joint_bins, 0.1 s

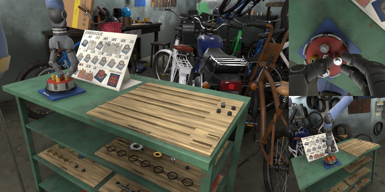R joints 100 2 -124 89 -56 10 -103, 751 125 105, 1 1 -100, 18 -98 -1, 17, tips 0 -21 176, 15 19 178, -15 19 178. Torso joints 784. Base. Camera -171 -511 403, 90 24 -37, 25 -97 0

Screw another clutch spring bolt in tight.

128 128 128 128 128 128 128 29 128 128 128 128 128 128 128 128 128 128 128 128 128
